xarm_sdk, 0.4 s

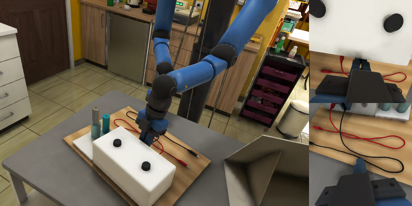R 457 -21 26, 62 18 -77, 28 -96 0, 0. L 642 49 61, 23 -5 -97, -19 -98 0, 10. Base. Camera 1124 272 595, -76 -34 -55, -49 86 15
right.set_servo_cartesian([456.7, -20.5, 26.2, 180.0, -40.1, 16.0])
right.set_gripper_position(0)
left.set_servo_cartesian([641.7, 48.7, 61.5, 180.0, -13.6, -11.2])
left.set_gripper_position(89)
base.move(0.0, 0.0, 0.0)

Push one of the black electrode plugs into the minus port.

right.set_servo_cartesian([456.0, -21.9, 19.0, 180.1, -38.9, 16.0])
right.set_gripper_position(5)
left.set_servo_cartesian([639.5, 49.6, 59.9, 179.9, -14.3, -11.3])
left.set_gripper_position(0)
base.move(0.3, -0.1, 0.0)
